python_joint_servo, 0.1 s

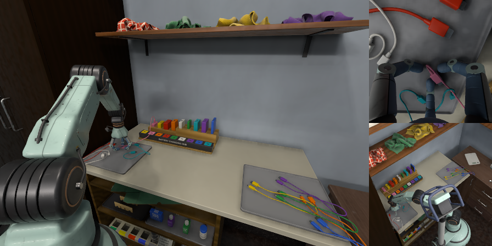R joints -31 55 73 -3 49 59, 519 322 3, -1 0 -100, 90 -44 -1, 32, tips 0 -24 133, 21 12 132, -21 12 132. Torso joints 309. Base. Camera -144 -360 551, 85 35 -40, 38 -93 0
arm.servo_j([-0.540, 0.952, 1.270, -0.055, 0.847, 1.030])
arm.gripper.move(0.032)
arm.move_thumb(0.000, -0.024, 0.133)
arm.move_index(0.021, 0.012, 0.132)
arm.move_middle(-0.021, 0.012, 0.132)
torso.move(0.309)
base.move(0.000, 0.000, 0.000)

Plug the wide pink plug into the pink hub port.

arm.servo_j([-0.539, 0.953, 1.269, -0.055, 0.848, 1.030])
arm.gripper.move(0.031)
arm.move_thumb(0.000, -0.022, 0.133)
arm.move_index(0.019, 0.011, 0.132)
arm.move_middle(-0.019, 0.011, 0.133)
